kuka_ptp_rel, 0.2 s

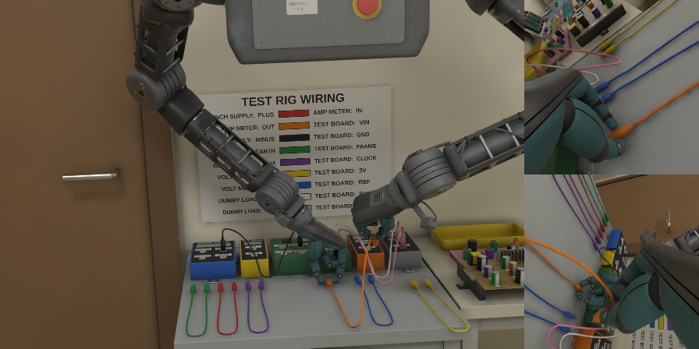R joints -20 54 -83 123 -76 -51 33, 93 -104 148, 66 -15 -74, 22 97 0, 0, tips 15 37 124, 16 53 126, 7 45 64, -10 42 57. L joints 53 18 -131 91 0 -18 53, 210 -26 15, 0 0 -100, -2 100 0, 7, tips 15 -31 125, 15 -62 126, 6 -44 74, -10 -40 66. Torso joints 589. Base. Camera -1296 153 610, 97 -3 -23, -4 -100 -4

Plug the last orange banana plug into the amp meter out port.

L: PTP_REL {A1 0.00, A2 0.02, A3 0.00, A4 0.06, A5 -0.01, A6 -0.04, A7 0.00}
L: GRIP(0.0)
L: SET_thumb({thumb_x 0.0, thumb_y -6.3, thumb_z 0.0})
L: SET_index({index_x 0.1, index_y 5.4, index_z -0.1})
